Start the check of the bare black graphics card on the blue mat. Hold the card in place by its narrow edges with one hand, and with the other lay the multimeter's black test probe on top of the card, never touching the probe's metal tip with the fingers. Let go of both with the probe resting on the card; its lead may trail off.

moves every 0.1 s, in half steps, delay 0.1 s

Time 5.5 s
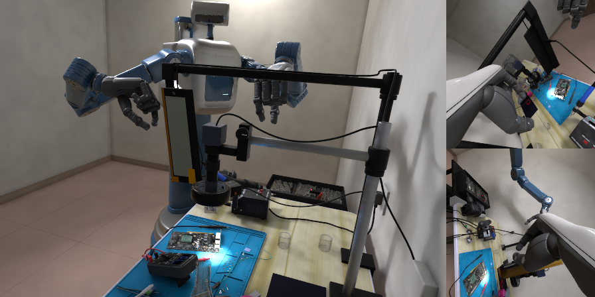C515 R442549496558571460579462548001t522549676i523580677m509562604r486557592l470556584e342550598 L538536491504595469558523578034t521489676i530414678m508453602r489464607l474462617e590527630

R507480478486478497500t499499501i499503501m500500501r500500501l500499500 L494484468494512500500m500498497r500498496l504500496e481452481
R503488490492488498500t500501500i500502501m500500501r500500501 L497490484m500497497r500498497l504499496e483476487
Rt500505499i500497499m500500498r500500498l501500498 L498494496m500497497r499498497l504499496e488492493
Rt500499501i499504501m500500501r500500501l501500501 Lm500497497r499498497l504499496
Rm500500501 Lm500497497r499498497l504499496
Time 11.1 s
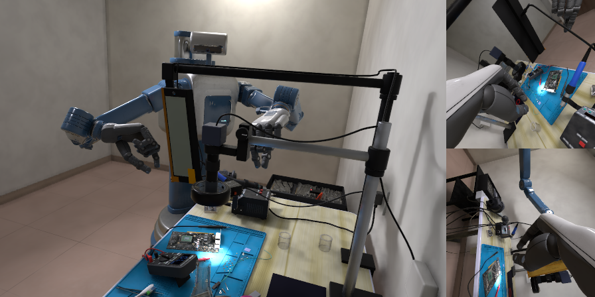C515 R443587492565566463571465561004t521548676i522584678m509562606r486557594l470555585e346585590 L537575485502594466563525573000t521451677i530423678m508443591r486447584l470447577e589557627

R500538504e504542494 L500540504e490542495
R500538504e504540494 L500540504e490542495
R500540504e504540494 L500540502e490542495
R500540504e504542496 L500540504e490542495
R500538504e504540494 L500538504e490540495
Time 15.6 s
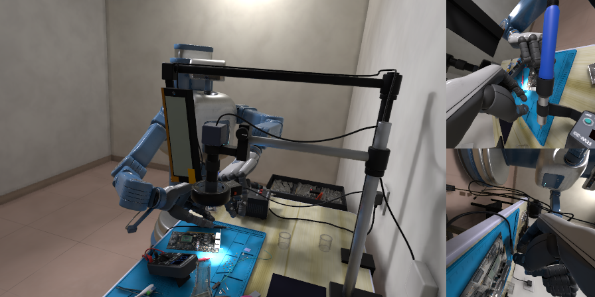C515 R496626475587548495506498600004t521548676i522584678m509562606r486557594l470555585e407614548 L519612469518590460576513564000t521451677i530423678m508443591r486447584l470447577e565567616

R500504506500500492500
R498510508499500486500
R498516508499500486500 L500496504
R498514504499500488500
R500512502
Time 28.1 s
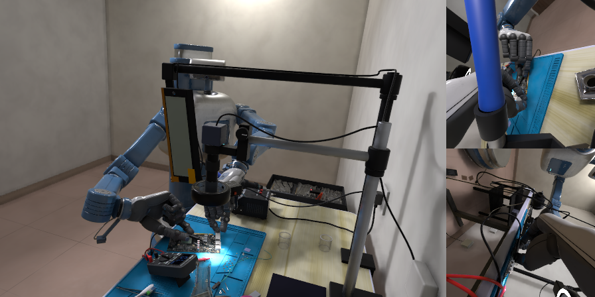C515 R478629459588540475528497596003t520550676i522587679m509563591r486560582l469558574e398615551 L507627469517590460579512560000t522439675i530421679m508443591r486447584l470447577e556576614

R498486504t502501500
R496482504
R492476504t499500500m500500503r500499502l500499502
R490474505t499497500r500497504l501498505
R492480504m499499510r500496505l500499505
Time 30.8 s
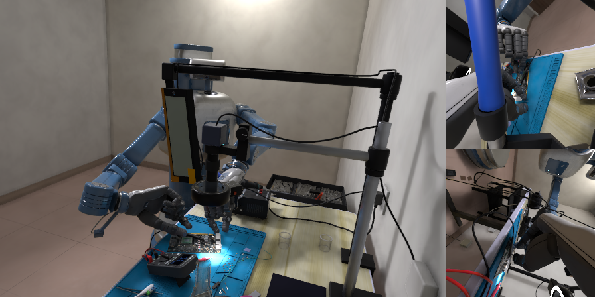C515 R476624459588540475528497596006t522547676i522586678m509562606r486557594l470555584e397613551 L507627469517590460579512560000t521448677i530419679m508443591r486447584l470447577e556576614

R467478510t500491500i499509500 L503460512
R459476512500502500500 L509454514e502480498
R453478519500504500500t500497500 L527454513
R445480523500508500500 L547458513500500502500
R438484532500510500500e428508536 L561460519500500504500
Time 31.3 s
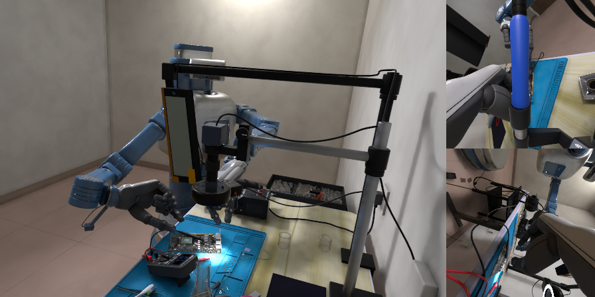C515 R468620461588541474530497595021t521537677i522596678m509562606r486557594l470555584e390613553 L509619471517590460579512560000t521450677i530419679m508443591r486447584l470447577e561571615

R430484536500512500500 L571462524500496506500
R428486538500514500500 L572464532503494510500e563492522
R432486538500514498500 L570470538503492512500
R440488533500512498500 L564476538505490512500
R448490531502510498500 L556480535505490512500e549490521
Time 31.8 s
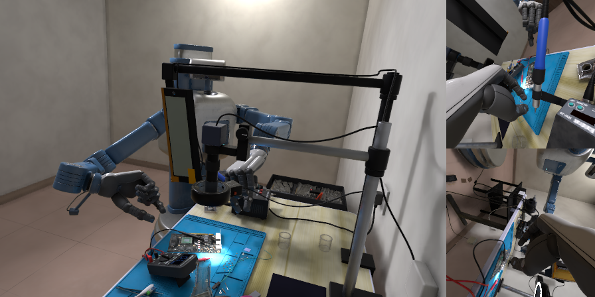C515 R450617469583541463541497591022t521536676i522596678m509562606r486557594l470555584e367614566 L525610477513591461576516563000t521450677i530419679m508443591r486447584l470447577e579568621

R457492526502508500500e458492530 L546482529503492510500e539480520
R465492522500506500500e467490524 L539486524502494508500e531484516
R479492513 L523490517
hold
R500498502
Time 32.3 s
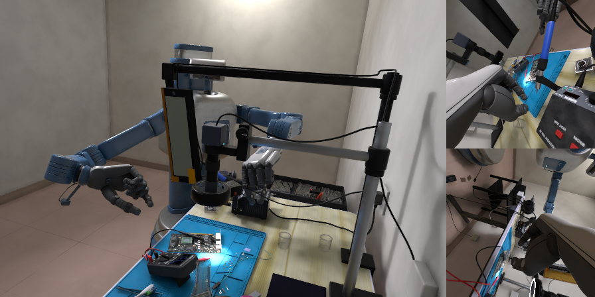C515 R440615474581541457548497588022t521536676i522596678m509562606r486557594l470555584e355612576 L536606483508593463570521568000t521450677i530419679m508443591r486447584l470447577e592564627

hold
hold
hold
hold
R498498504 L500496502
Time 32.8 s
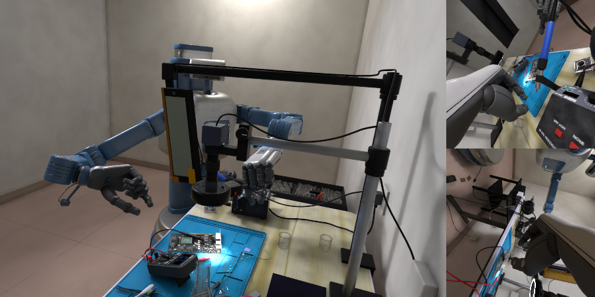C515 R440615474581541458548497588022t521536676i522596678m509562606r486557594l470555584e355612575 L536607483508593464570520568000t521450677i530419679m508443591r486447584l470447577e592564627

hold
L498496504
R500496504
L500496504
hold
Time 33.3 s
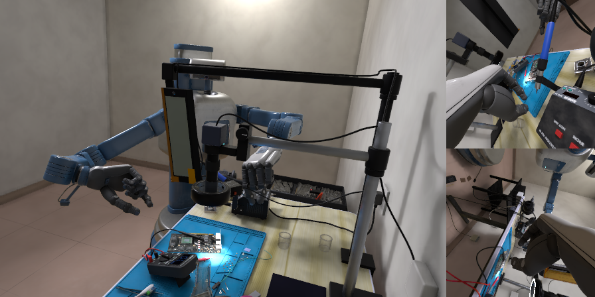C515 R440615474581541458548497588022t521536676i522596678m509562606r486557594l470555584e355612575 L536606483508593464570520568000t521450677i530419679m508443591r486447584l470447577e592564627

hold
hold
hold
hold
hold
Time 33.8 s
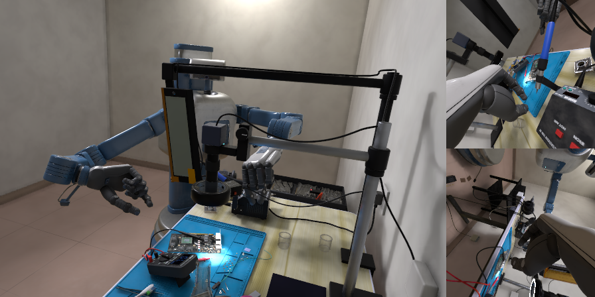C515 R440615474581541458548497588022t521536676i522596678m509562606r486557594l470555584e355612575 L536606483508593464570520568000t521450677i530419679m508443591r486447584l470447577e592564627

hold
hold
hold
hold
hold
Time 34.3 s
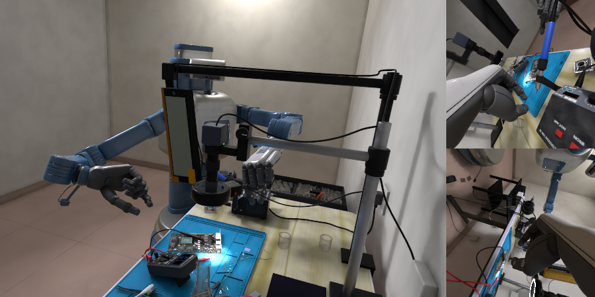C515 R440615474581541458548497588022t521536676i522596678m509562606r486557594l470555584e355612575 L536606483508593464570520568000t521450677i530419679m508443591r486447584l470447577e592564627

done
